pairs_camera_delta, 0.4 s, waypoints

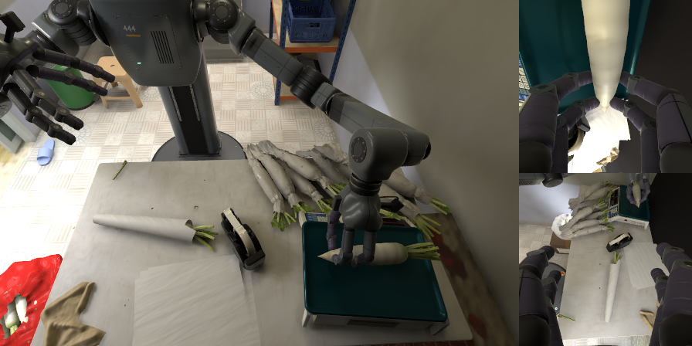R -351 -141 537, 74 44 51, 6 72 -69, 151, tips 22 -87 176, 22 87 176, -22 87 176, -22 -87 176. L 198 187 617, -7 87 48, 1 48 -88, 34, tips 22 27 176, 22 -27 176, -22 -18 173, -22 17 172. Camera 1533, 2 -57 -82

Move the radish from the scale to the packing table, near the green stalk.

R: position x=-1 y=-1 z=+0 | L: position x=-126 y=-80 z=+22 rotation rx=-7.9 ry=+0.0 rz=-0.5 grip=-15 thumb thumb_x=+0 thumb_y=-29 thumb_z=-12 index index_x=+0 index_y=+40 index_z=-20 middle middle_x=+0 middle_y=+25 middle_z=-11 ring ring_x=+0 ring_y=-26 ring_z=-12
